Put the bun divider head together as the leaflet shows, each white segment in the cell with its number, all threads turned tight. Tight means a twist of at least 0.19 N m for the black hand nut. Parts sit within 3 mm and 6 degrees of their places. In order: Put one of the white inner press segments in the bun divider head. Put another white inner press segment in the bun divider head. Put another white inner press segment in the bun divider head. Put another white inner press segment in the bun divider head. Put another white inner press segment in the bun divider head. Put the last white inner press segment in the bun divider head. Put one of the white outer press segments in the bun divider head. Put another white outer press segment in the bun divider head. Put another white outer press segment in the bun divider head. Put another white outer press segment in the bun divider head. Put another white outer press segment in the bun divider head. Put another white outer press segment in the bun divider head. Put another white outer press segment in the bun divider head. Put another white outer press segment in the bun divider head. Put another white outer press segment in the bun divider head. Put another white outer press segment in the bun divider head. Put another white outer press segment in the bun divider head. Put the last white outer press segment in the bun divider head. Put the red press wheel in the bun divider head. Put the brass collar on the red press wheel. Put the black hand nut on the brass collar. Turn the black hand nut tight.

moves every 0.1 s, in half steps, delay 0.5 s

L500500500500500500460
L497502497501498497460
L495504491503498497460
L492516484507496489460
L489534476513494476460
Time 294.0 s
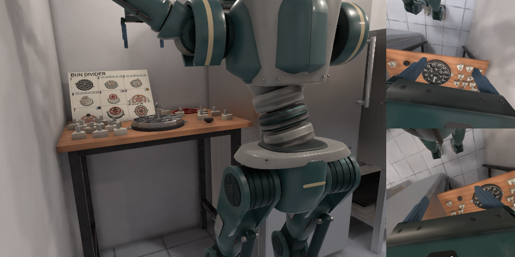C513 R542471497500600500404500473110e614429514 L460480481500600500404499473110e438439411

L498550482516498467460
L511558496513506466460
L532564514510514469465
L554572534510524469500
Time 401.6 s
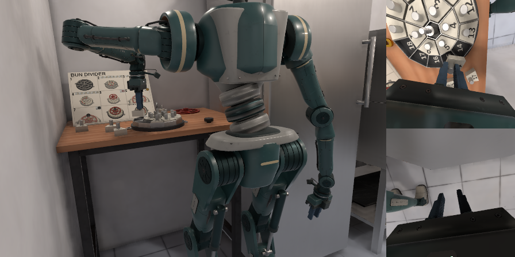C513 R635676524489597523591500542030e625550503 L443540535498600500488500401015e409470471

hold
L500500500
hold
hold
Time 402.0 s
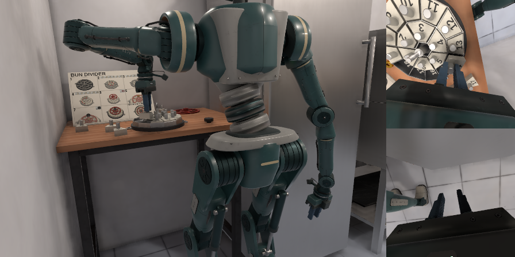C513 R635676524489597523591500542030e626550503 L450543532498600499475498403015e409470472

L496504499502500499500
L494508500502498499500
L497518499
L500526500
L501530502
L500528500
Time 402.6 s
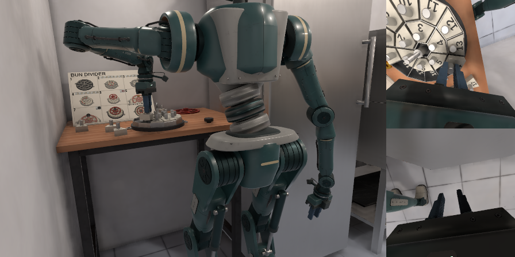C513 R635676524489597522591500542030e626550503 L450544532498600499475499403015e409471473

L500518500
L500508500500500500510
L500504500500500500508
hold
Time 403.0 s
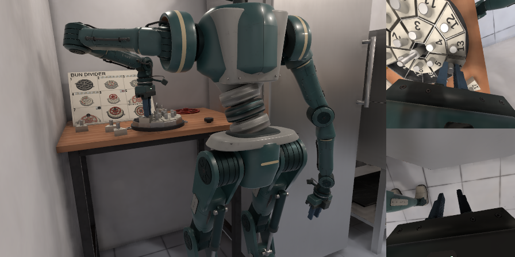C513 R635676524489597522591500542030e626550503 L449548532499600500476499403015e409472472

hold
L497496499500498500500
L487482500500492500500
L470468504500482500500
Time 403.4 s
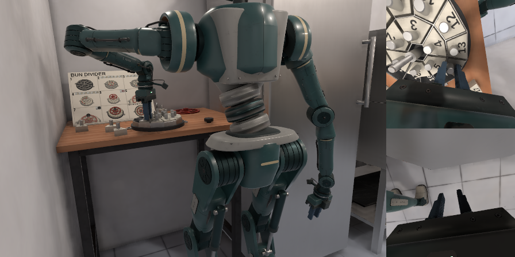C513 R635676524489597523591500542030e626550503 L449552532499600499476499403023e409474474

L431462509500462500500
L395462514500440500507
L374476515500428500500e495496461
L367492515500422500500e498498477
L365500514501422502500e499502492
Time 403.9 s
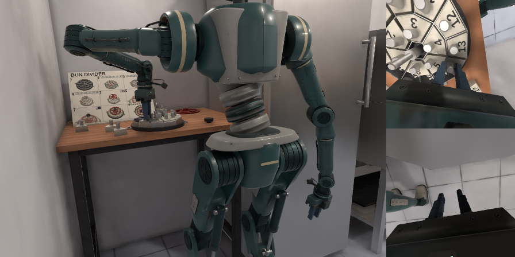C513 R635676524489597522591500542030e626550503 L449551532499600499478499403023e409473472

L365500514501422502500e500502506
L363502514501422502500
L364502516499422503500
L372504515498426501500
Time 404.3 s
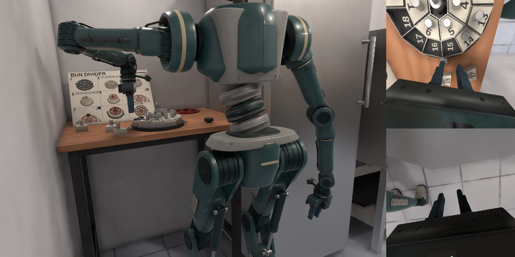C513 R635676524489597523591500542030e625550503 L428543535499600500519500402030e408472464

L383508516501432502500
L419514510501452504500
L458518506501474502500
L482514504501490502500
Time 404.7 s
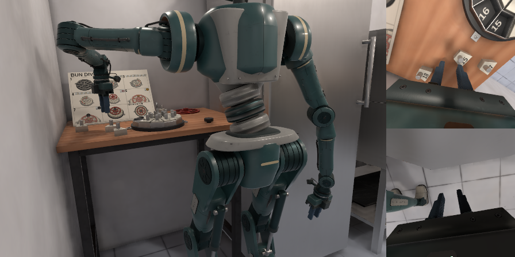C513 R635676524489597523591500542030e626550503 L398543538500600500572500430030e408473465

L492508503501498502500
hold
hold
hold
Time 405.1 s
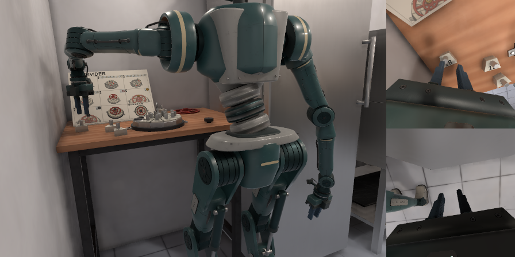C513 R635676524489597522591500542030e626550503 L374544540501600499596499472030e409476476

hold
L503508501
L503518501
L502530499498500501500
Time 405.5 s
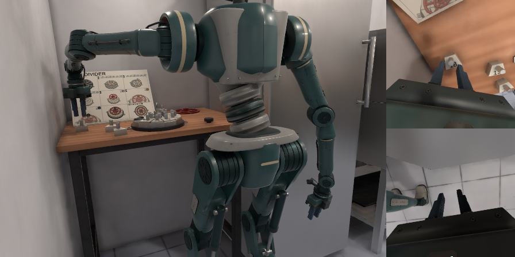C513 R635676524489597523591500542030e626550503 L372546541500600500597500476030e410477478

L500538500
L500532500
L500524500500500500480
L500512500
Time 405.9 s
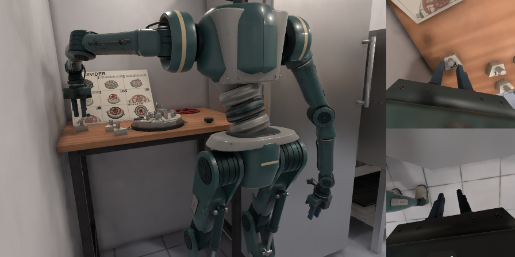C513 R635676524489597523591500542030e626550503 L372547541500600500597500476030e410477478

hold
hold
L502496499
L508482504500508500500
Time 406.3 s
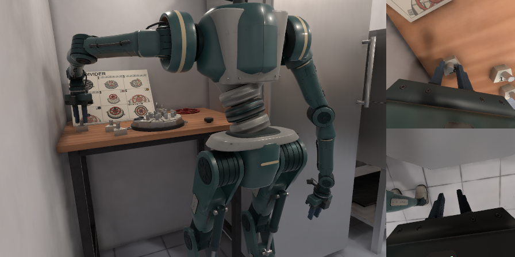C513 R635676524489597522591500542030e626550503 L372554541500600499597500476030e410480480

L520464508500522500500
L544440516500548500490
L567424523500574500500e497456480
L582442528499588498500
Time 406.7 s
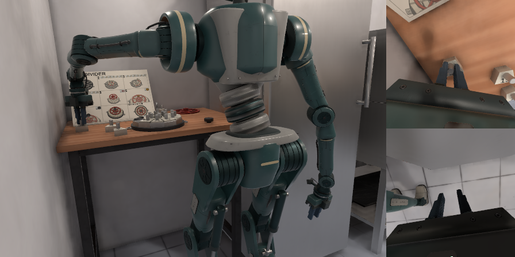C513 R635676524489597523591500542030e626550503 L372555541500600499597500476015e410481480

L587474531499594498500
L588496533499596498500
L587500531497596499500
L589500530497596499500
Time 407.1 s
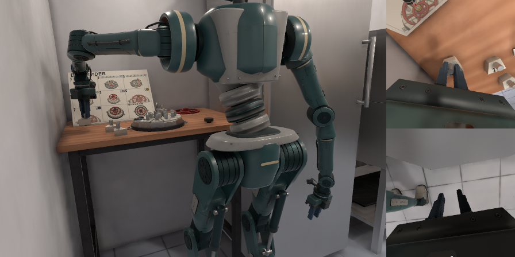C513 R635676524489597523591500542030e626550503 L377548543499600499591500458015e410477477

L587500531499596498500e510492528
L585500532499596498500
L588498533499596498500
L590500532499596498500
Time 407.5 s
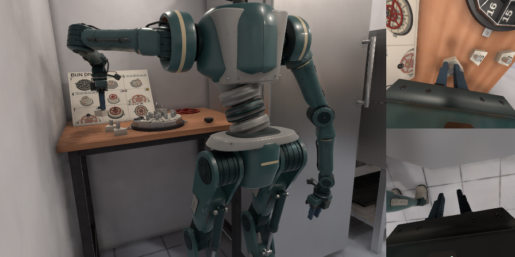C513 R635676524489597523591500542030e626550503 L398540550499600499534500406015e410472477

L587500531500596500500
L585500530500594500500
L585500530499594498500e524494545
L571500526499578498500
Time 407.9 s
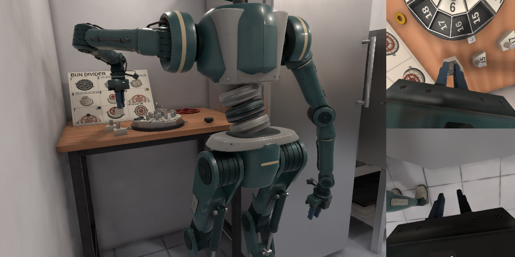C513 R635676524489597522591500542030e626549503 L417540557499600499462498407015e412471483

L553500519500560500500
L529504509500532500500
L512506504502512499500
L503512501
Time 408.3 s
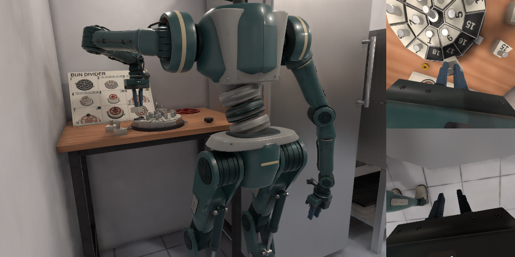C513 R635676524489597522591500542030e626549503 L436540564498600499410498456015e416472492

L500516500
L499514498
L500506500
hold
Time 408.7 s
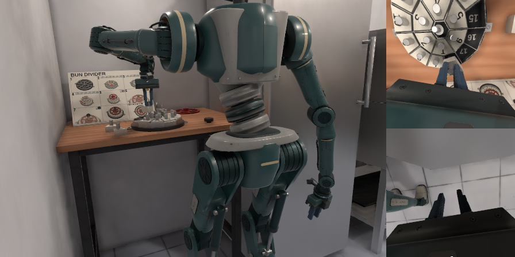C513 R635676524489597523591500542030e626549503 L446541567498600499400498492015e420471499

hold
L497504499499502498500
L497508499
L497518499
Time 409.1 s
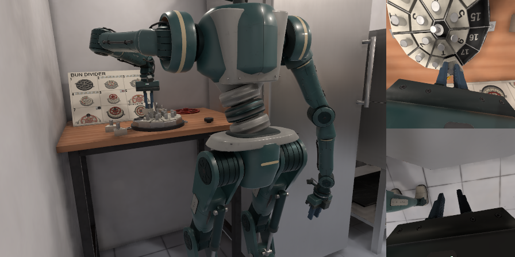C513 R635676524489597523591500542030e626549503 L446544567499600500400499492015e420473499

L499526498
L500530500
L500526500
L500518500
L500508500500500500510
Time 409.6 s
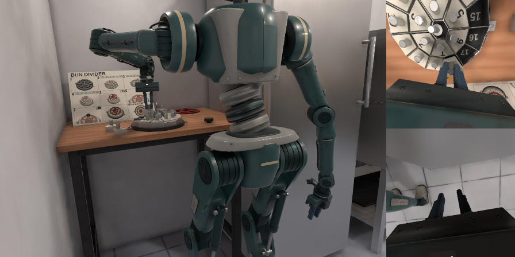C513 R635676524489597523591500542030e626549503 L445544567500600499400500493015e420473499

L500504500500500500508
hold
hold
L499496498
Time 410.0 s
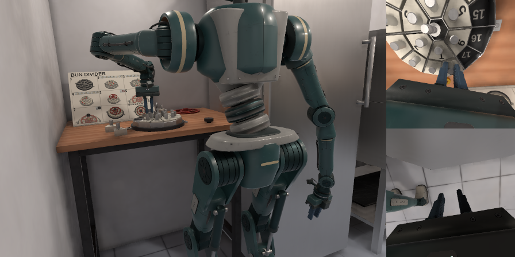C513 R635676524489597522591500542030e626549503 L445550567500600499400500493015e420476499

L500484500
L498468501
L497460499500498500500
L493462492500492500507
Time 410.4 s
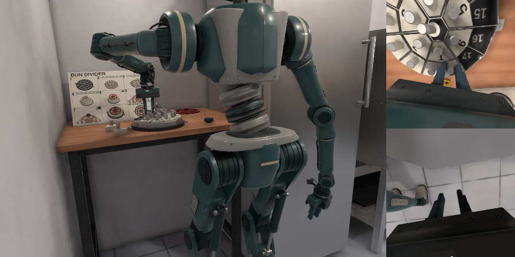C513 R635676524489597522591500542030e626549503 L445552567500600500400500493023e420477500

L472476476500474500500
L449492457500454500500e471490449
L427500437500434500500e464494428
Re504500499 L417500425500422500500e463496413
